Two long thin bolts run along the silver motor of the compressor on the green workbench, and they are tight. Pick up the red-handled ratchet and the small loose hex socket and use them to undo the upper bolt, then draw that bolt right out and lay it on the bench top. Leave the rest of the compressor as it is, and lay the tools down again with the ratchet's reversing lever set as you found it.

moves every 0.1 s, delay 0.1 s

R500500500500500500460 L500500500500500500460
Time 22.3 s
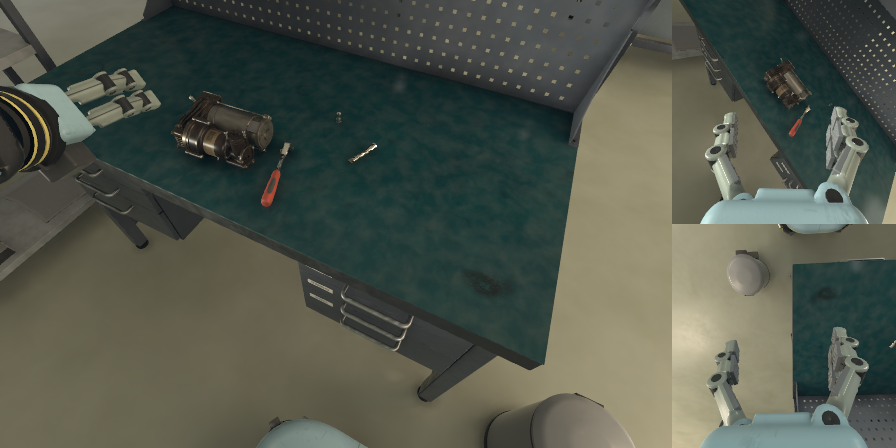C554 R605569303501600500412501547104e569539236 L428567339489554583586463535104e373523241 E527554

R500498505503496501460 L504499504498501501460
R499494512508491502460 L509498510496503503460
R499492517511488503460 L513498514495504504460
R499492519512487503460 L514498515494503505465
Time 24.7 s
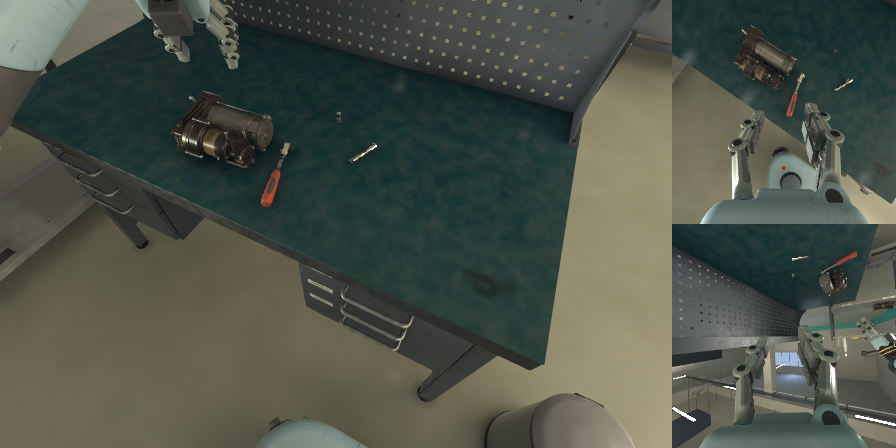C554 R595543341448549570420501440038e583534234 L455561369495587549600503506052e416545281 E527554

R492485510516491502500 L508496509494505502500
R492485510516492502500 L508495509494506502500
R492484509516493502500 L509495509494506502500
R491485508517493501500 L509496509494505502500
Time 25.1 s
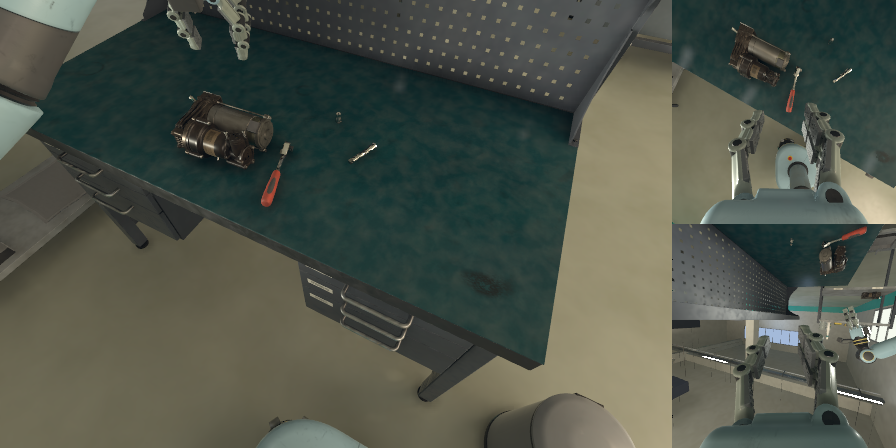C555 R596534343438530572428514432038e589529235 L464557371495591541600506498052e428540286 E527554

R490485509517493501500 L508496508494505502500
R490484509517493502500 L508495508494506502500
R490484508517493502500 L508495508494506501500
R491484507517494501500 L508494508494505501500
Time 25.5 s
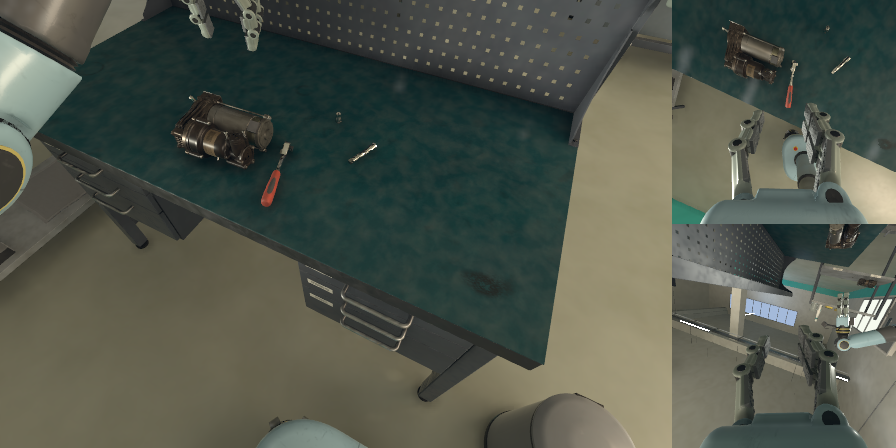C555 R592528347430511570435530431038e589526239 L467555374496594533599508489052e435538293 E527554

R491484506517496501500 L508494507494505501500
R491483506518496502500 L508494506495506502500
R493488504513497502500 L505496504496505501500
R497493502506499501500 L502498502
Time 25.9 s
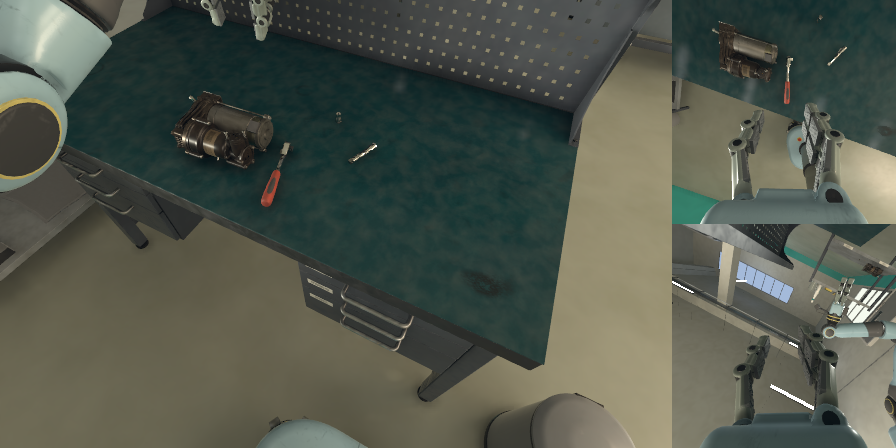C555 R589521350426493567438545436038e589522244 L470553377496597526598509481052e440534298 E527554

hold
hold
hold
hold
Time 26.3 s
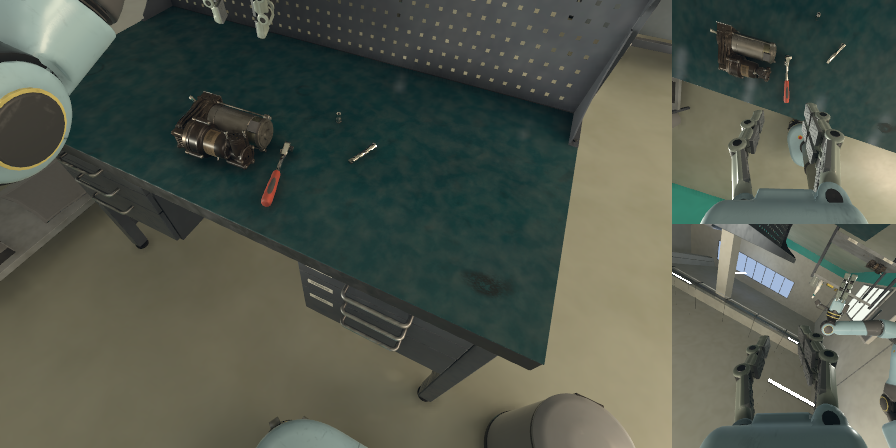C554 R584524352426492567438545436038e583524246 L466556380497597525598509480052e435537301 E527554

E500497
E499479
E498448
E496415
E496391
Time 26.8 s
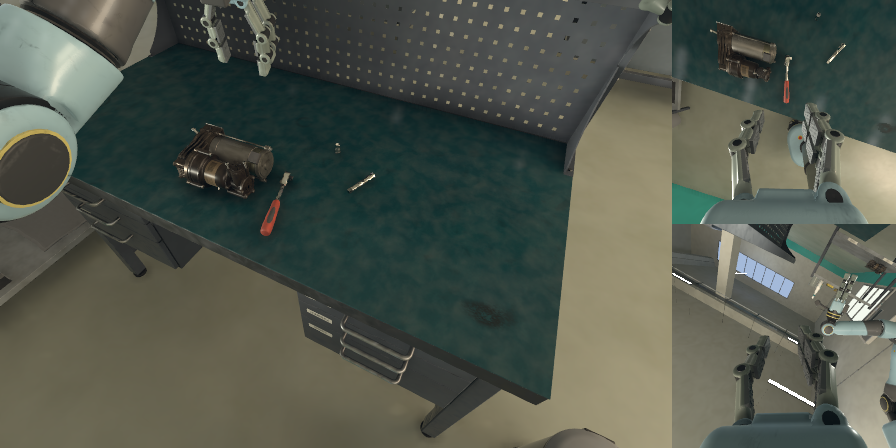C550 R582527350426492567438545436038e582528244 L464559377497597525598509480052e434540299 E527545

E495384
E496396
E497427
hold
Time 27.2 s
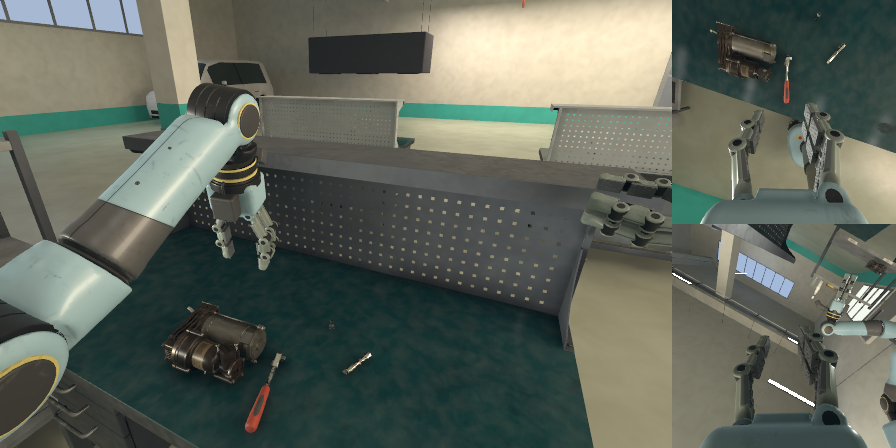C524 R582535348424492565439545435038e584536242 L463567372496597525598509483052e435548293 E526519

hold
hold
hold
hold
hold
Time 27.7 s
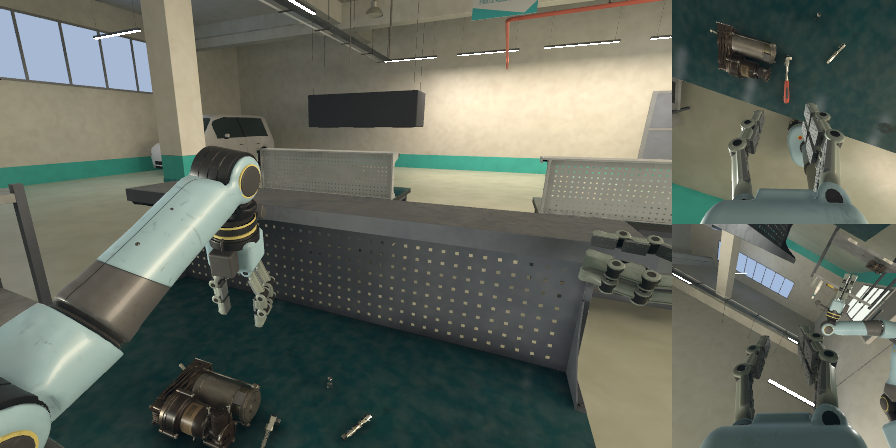C516 R580540351424492564440545434038e584540245 L462572374496597525598509484052e434553295 E526516

hold
R499501499 L500501500
R499504499e500504501 L500504500e501504500
R500509500e500508501 L500508499e501510500
R500513500e501513501 L500513499e500515500
R500516500e500518500 L500517500e500518500
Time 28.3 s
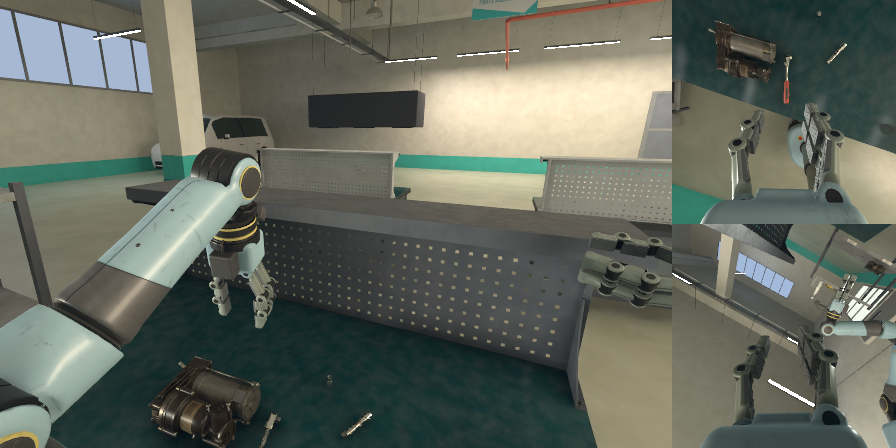C516 R581540348424492564440545434038e584541243 L463572372496597525598509483052e435553293 E526516

R500520499e500520500 L500520500e500521500
R500525499e500520501 L500524499e500522499
R500525499e500519501 L500525499e500522498
R500521500e500519501 L499522499e500521499
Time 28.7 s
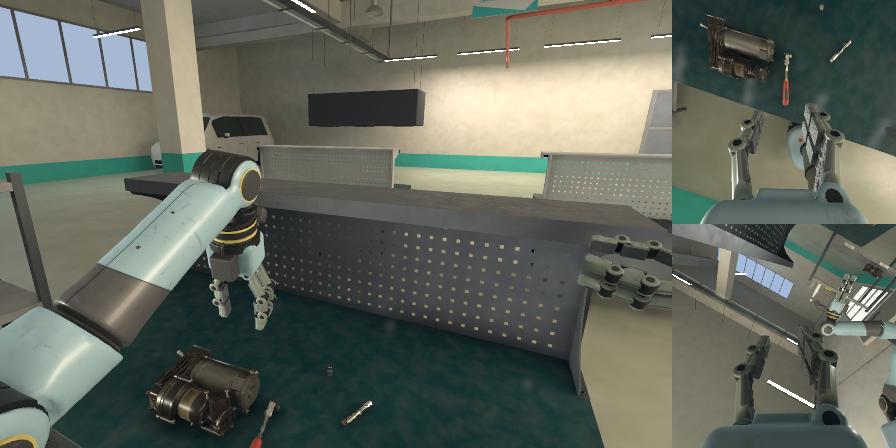C515 R581541350423492564440545434038e584540245 L462573373496597525598509484052e434553293 E526516

R499519500e500520501 L499519500e500520500
R499519499e500520501 L500519500e500520501
R500519499e500520500 L500518500e501520501
R500519499e501520501 L500519499e501520500
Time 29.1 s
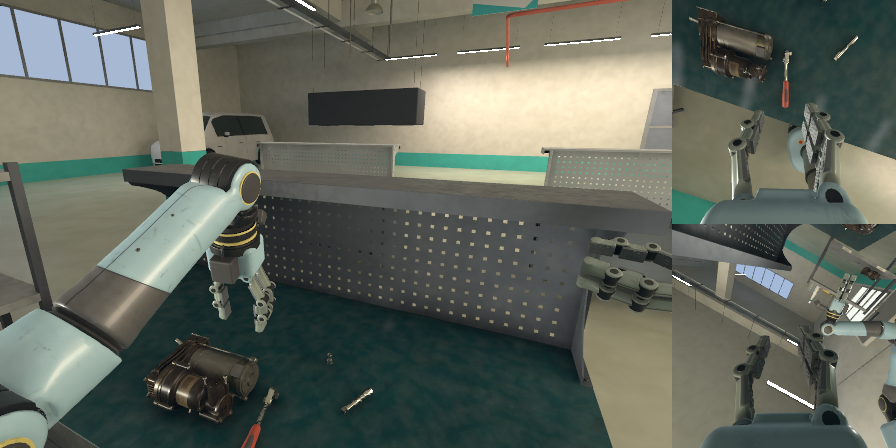C515 R582542349423492564440545434038e585541244 L463574373496597525598509484052e436553292 E526516

R500519500e500519501 L500519499e500520500
R500519500e500519501 L500519499e500520500
R500519500e500520500 L500519500e500520501
R500518499e500521500 L500519500e500520501
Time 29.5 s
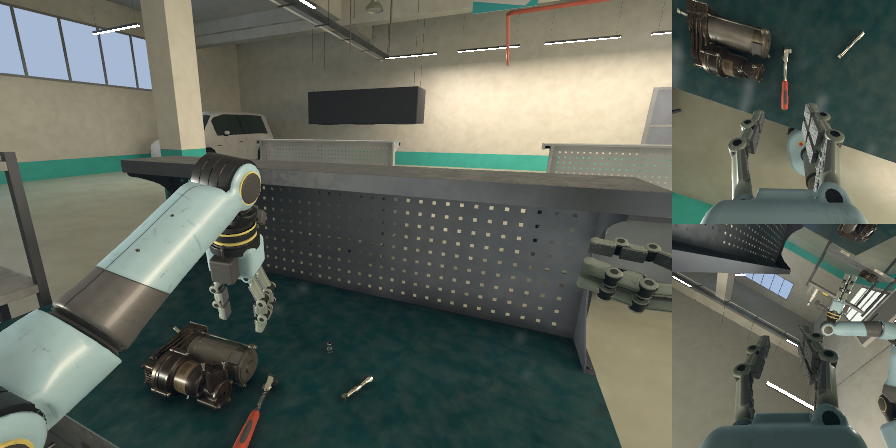C515 R581543348424492565440545435038e584541243 L462575372496597525598509483052e434554292 E526516

R500518499e500521500 L500518500e500520501
R500519499e500521500 L499518499e500520501
R500521499e500521501 L499520499e500521500
R500521500e500521501 L500521500e500521500
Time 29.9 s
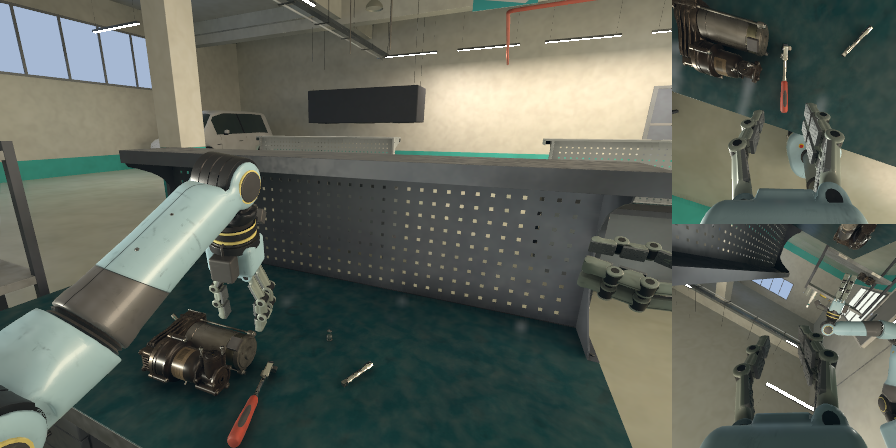C516 R576543349424492564440545434038e579542243 L457575373496597525598509483052e429554293 E526516

R500519500e500521501 L500519500e501521501
R499519500e500521500 L500520500e500521501
R499519499e500521500 L500519499e500521501
R500520499e500521500 L500520499e500521500
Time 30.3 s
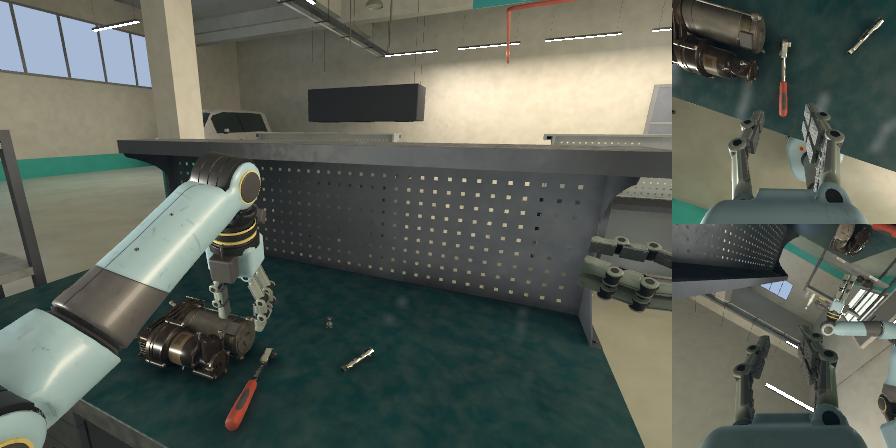C516 R582546347424492564440545435038e585546241 L464578371496597525598509483052e435558291 E526516

R500520499e501521500 L500519499e500521501
R500520500e500521500 L499520500e500521501
R500519500e500522500 L499519500e500520501
R500518500e500522500 L500519500e500521501
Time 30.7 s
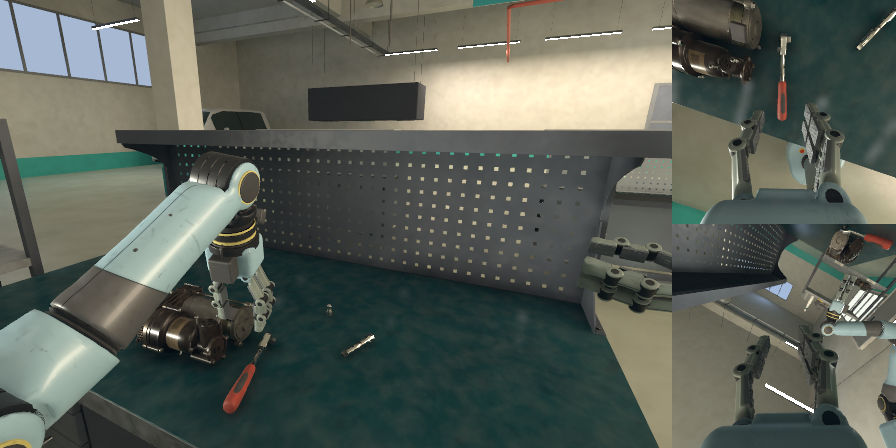C515 R581543353423492564440545434038e585543248 L462575376496597525598509484052e434555296 E526516

R500519499e500522500 L500519499e500521501
R500520499e500522500 L500519499e500521501
R500519499e500522500 L500519500e500521501
R500517500e500522500 L500518500e500520502
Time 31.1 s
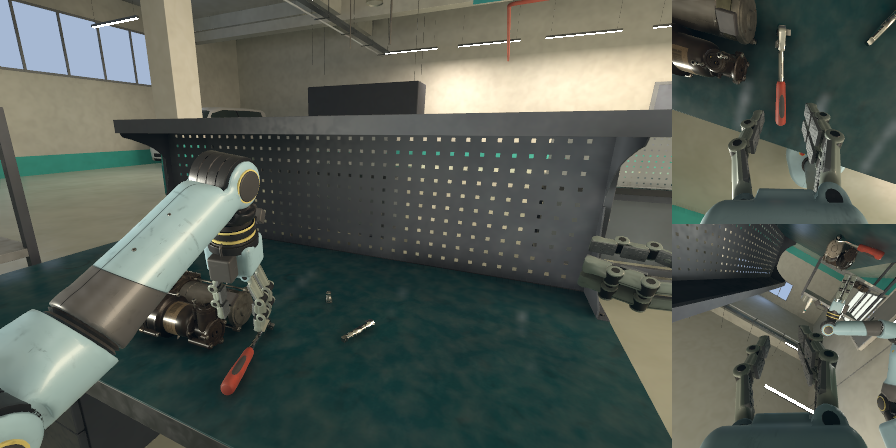C515 R580540345424492564440545434038e583542240 L461572369496597525598509483052e432553290 E526516

R500514500e501522500 L500514500e500519503
R500509499e501518500 L500509500e500515503
R500505499e500509500 L500504500e500508502
R499501499
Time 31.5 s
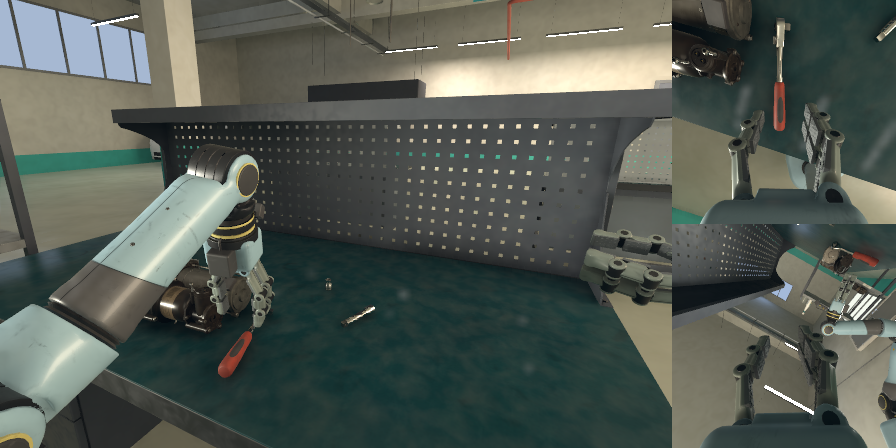C516 R581539352424492564440545434038e584543246 L462571375496597525598509483052e433553297 E526516

hold
hold
hold
hold
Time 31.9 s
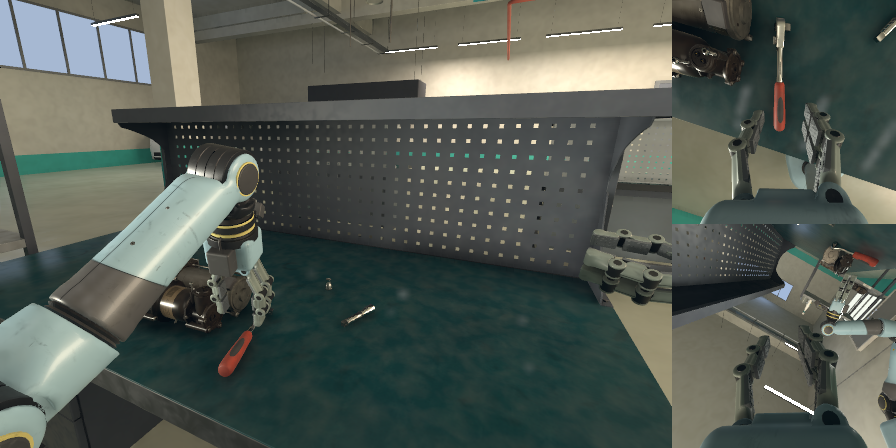C516 R580538352424492564440545434038e584543246 L462570376496597525598509483052e433552297 E526516

L496514503500499499494
L493527508500498497490
R500500500 L492530509500499497500
L494526508500499497500
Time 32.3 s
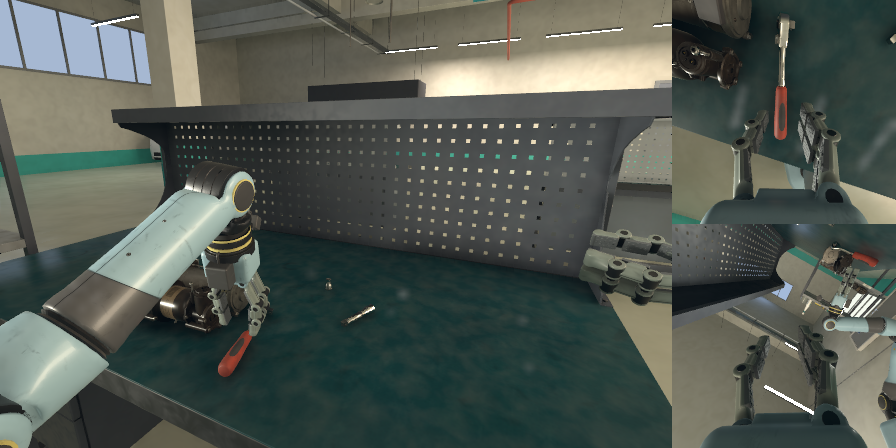C516 R580538352424492564440545434038e584543246 L460579378498597525599506485042e430553296 E526516

L497521506
L499517504
L499514503
L499512503
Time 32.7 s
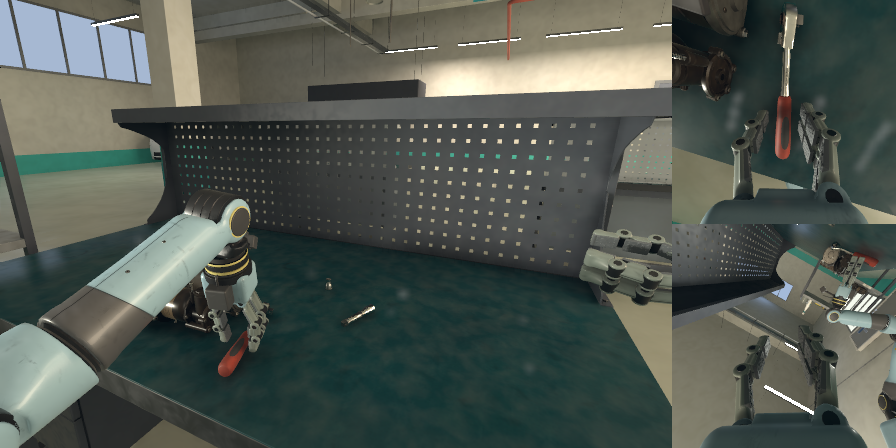C516 R580538352424492564440545434038e584543246 L459587381499597525599504486042e430553295 E526516

L500508501
hold
hold
L499499500500500500460
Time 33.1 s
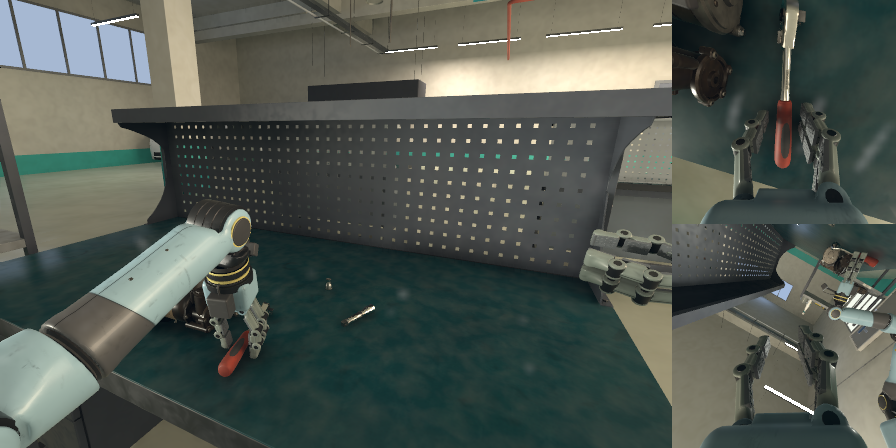C516 R580538352424492564440545434038e584543246 L459589381500597525599504486042e430554295 E526516

L499500500500500500460
L500500500500500500461
hold
L500499499
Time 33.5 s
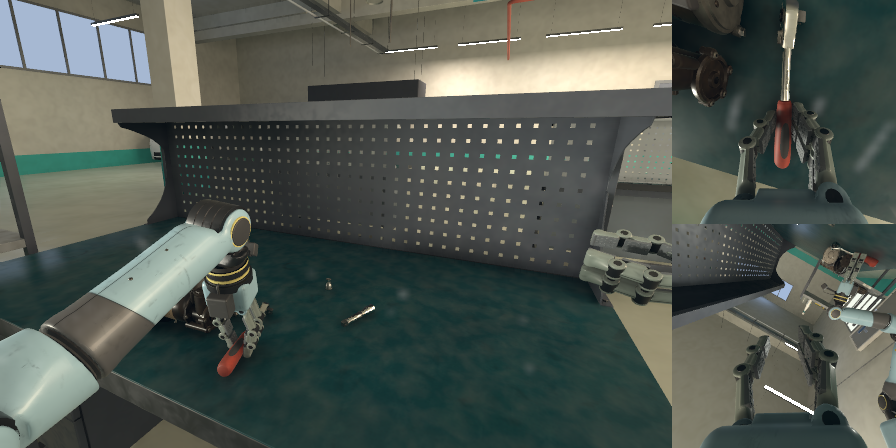C516 R580538352424492564440545434038e584543246 L459589381499597525599504486019e430554295 E526516

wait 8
L500499500
L500498500
hold
hold
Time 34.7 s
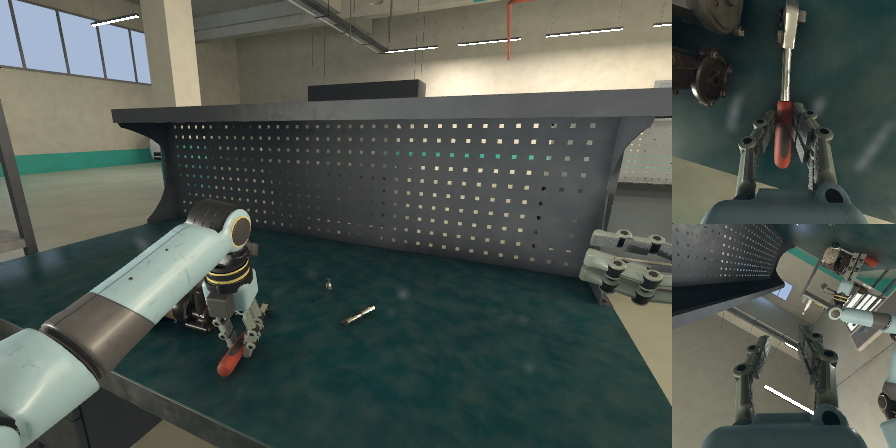C516 R580538352424492564440545434038e584543246 L459589381499597525599504486018e430554295 E526516

hold
L502480497
L507462494500500499500
L518458494498499496500
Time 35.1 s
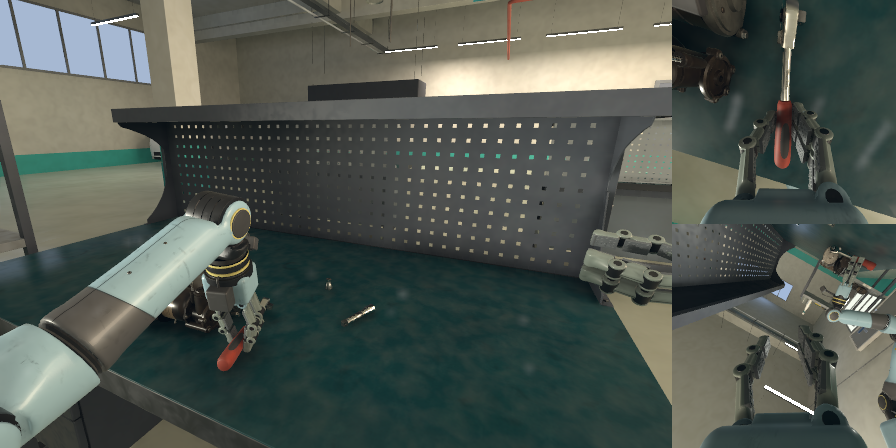C516 R580538352424492564440545434038e584543246 L460581380500597525599504486018e430553296 E526516

L529466495495496491500
L538476497493495487500
L543483498492494485500
L546486498491494485500
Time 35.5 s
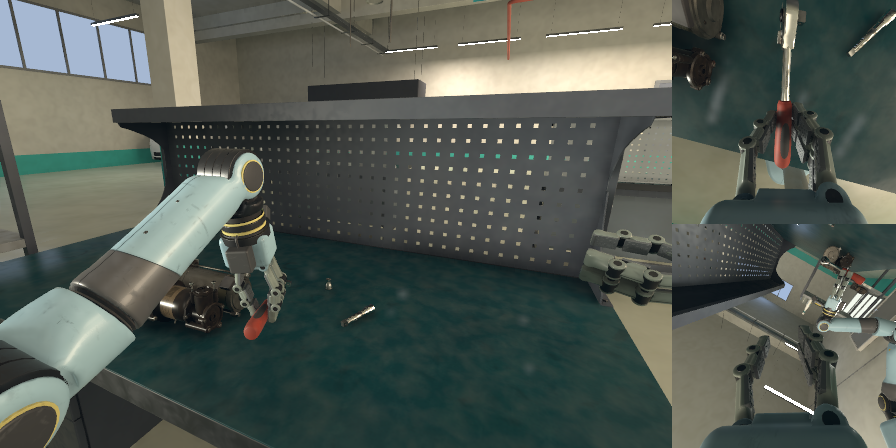C516 R580538352424492564440545434038e584543246 L475571378515598516599486493018e438549302 E526516

L546485497490494485500
L546484496489494485500
L546483495489494485500
L545481494488494486500
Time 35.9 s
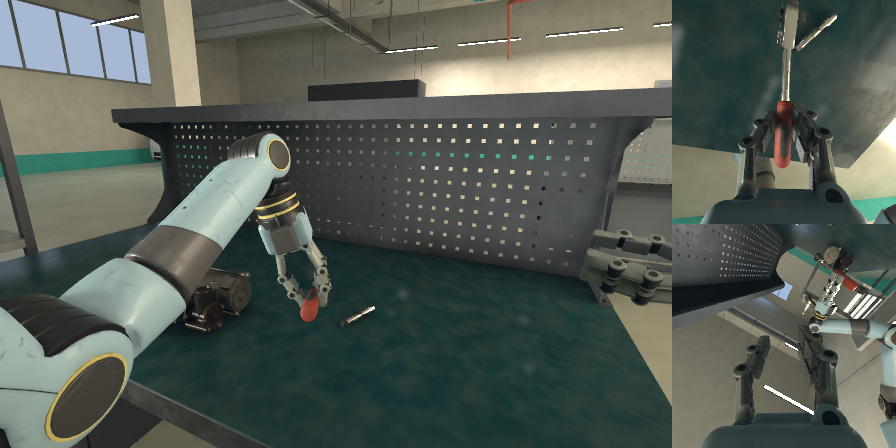C516 R580538352424492564440545434038e584543246 L495565377535594503594465506018e448544307 E526516

L545480493487494487500
L545479491487494488500
L544478490486494489500
L544476489486495489500
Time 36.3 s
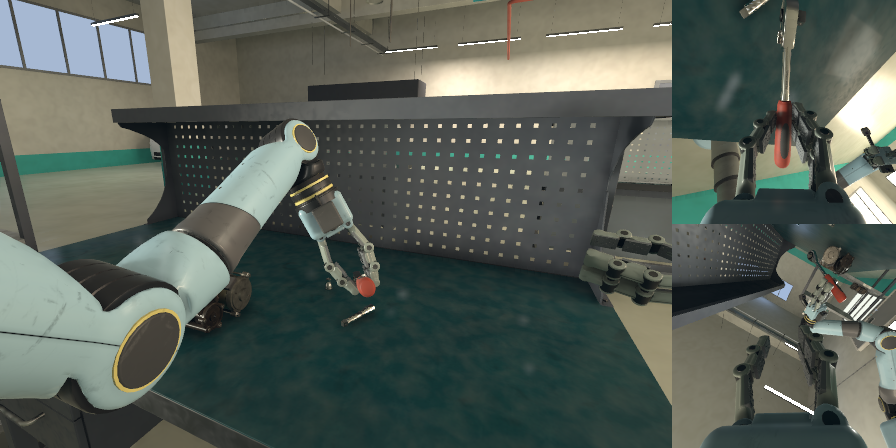C516 R580538352424492564440545434038e584543246 L514556374551585488585452522018e458538311 E526516

L544474489485495490500
L543473488485495490500
L543472487484496490500
L544471486484496491500
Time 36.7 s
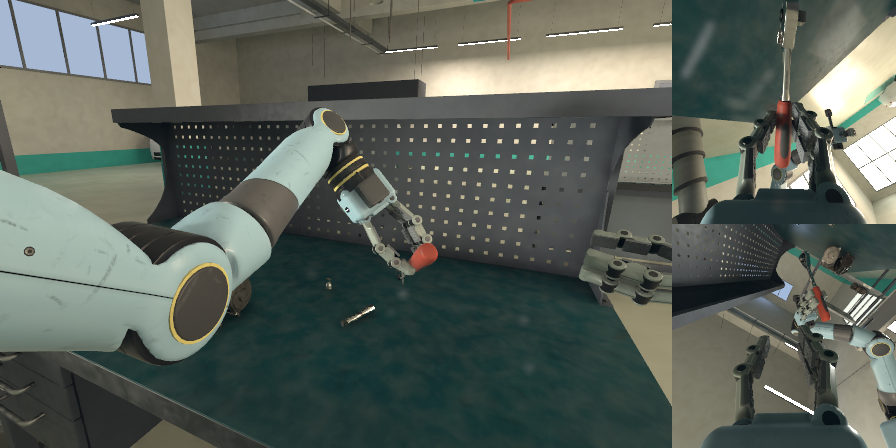C516 R580538352424492564440545434038e584543246 L533545368564572473576448539018e467530314 E526516

L544470486484496491500
L543470486484495491500
L542471486484495491500
L542471486484495491500
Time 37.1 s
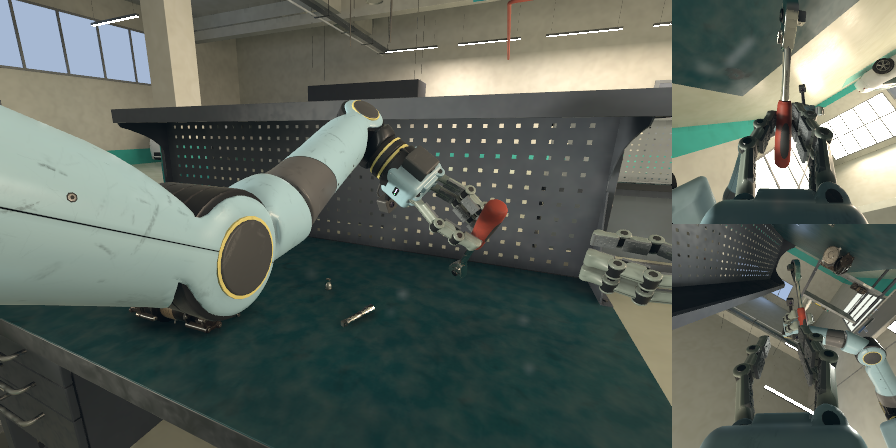C516 R580538352424492564440545434038e584543246 L551533363574555462566450556018e476522315 E526516

L539473487485495492500
L524482492491497495500
L508493497497499498500
hold
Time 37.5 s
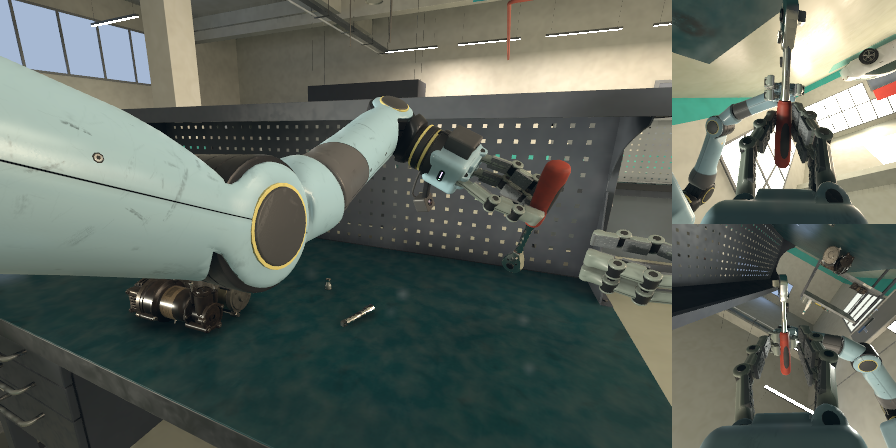C516 R580538352424492564440545434038e584543246 L562526359579544458560455566018e480518315 E526516

hold
hold
hold
R487500510500503502497
R475500521500507504494
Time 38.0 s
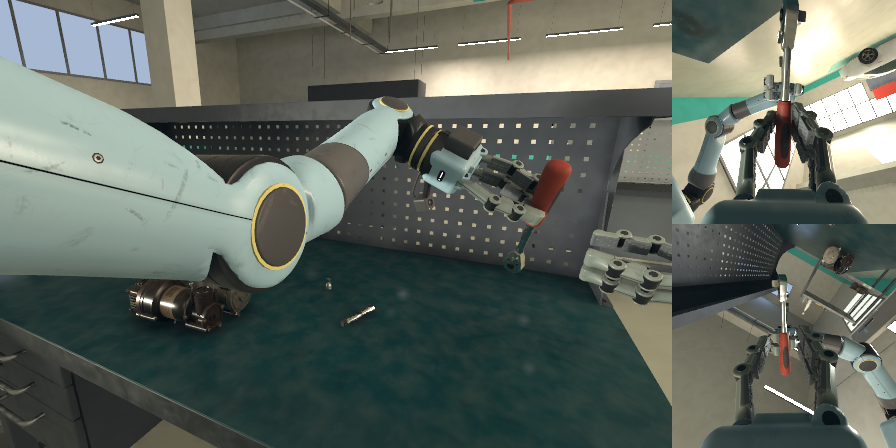C516 R580538352424492565439545435038e582543246 L562526359579544458560455566018e480519315 E526516

R470500525500508504500
R474499522500507503500
R479498519
R484497515
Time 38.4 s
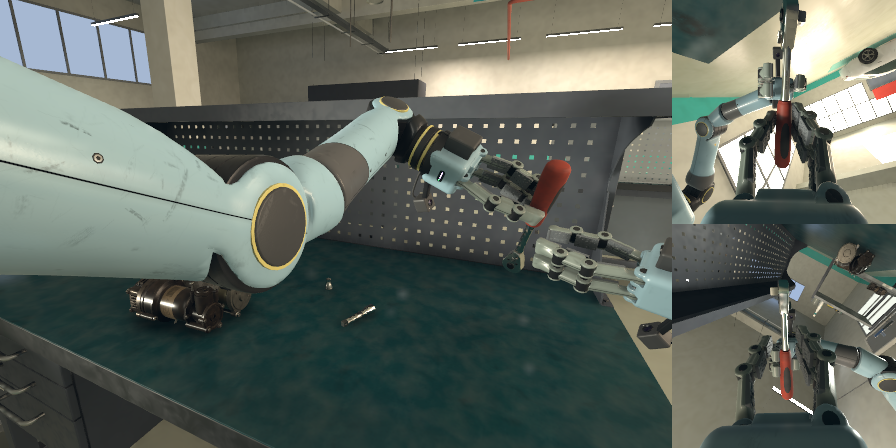C516 R569539362431488572431542441032e573545250 L563526359579544458560455566018e480519314 E526516

R491498509
hold
hold
R500499499500500500468
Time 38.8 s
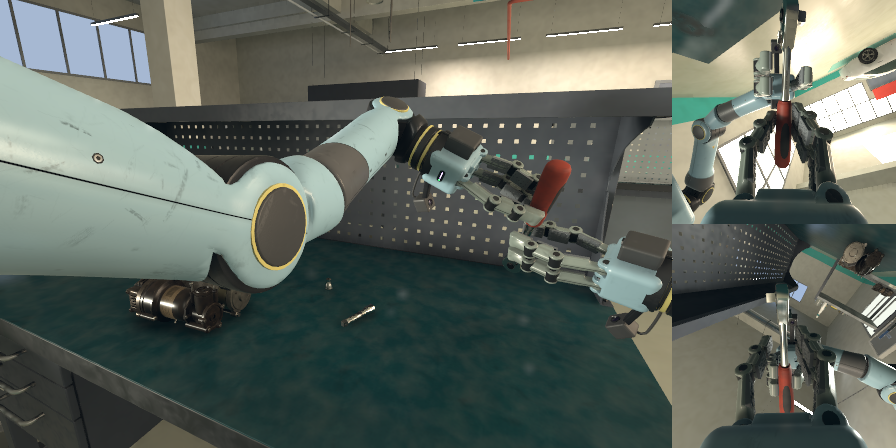C516 R566538365432488572431542441032e572543251 L563526359579544458560455566018e480519314 E526516

hold
hold
hold
hold
